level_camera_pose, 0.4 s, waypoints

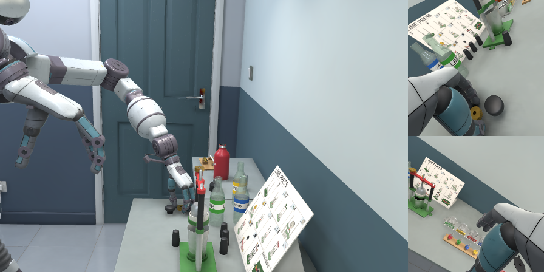R -270 257 761, 0 100 0, 100 0 6, 119, tips 21 -14 152, 30 130 154, 6 130 155. L -66 681 1519, 0 100 0, -75 0 66, 37, tips 22 -29 153, 30 -86 155, 6 -86 155. Base. Camera 702, 1 25 97, 100 -4 0
R432564440500600500600500506119t500500500i500500500m500500500 L483670630500600500425500566037t500500500i500500500m500500500 B500500500

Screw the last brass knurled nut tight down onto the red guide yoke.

L483671630500600500425500566017t501486498i500511498m500508499
